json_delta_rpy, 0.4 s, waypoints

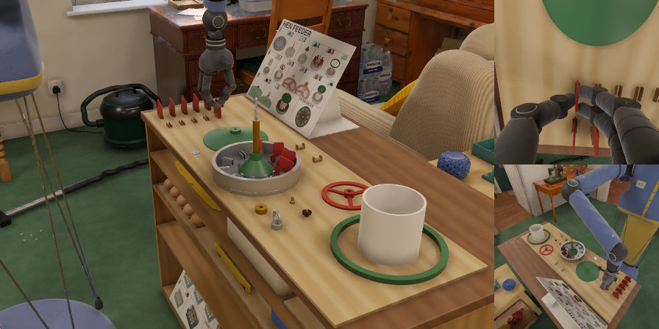R 707 146 63, 0 0 -100, -100 -3 0, 0, tips 0 -11 176, 15 10 178, -15 11 177. Base. Camera 66 -1439 706, 38 81 -46, 90 -43 -1

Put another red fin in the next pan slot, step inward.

{"arm": {"position": {"x": 0.5, "y": -6.0, "z": 51.6}, "thumb": {"thumb_x": 0.0, "thumb_y": 11.1, "thumb_z": -5.0}, "index": {"index_x": 0.0, "index_y": -9.4, "index_z": -3.8}, "middle": {"middle_x": 0.0, "middle_y": -7.4, "middle_z": -3.1}}}
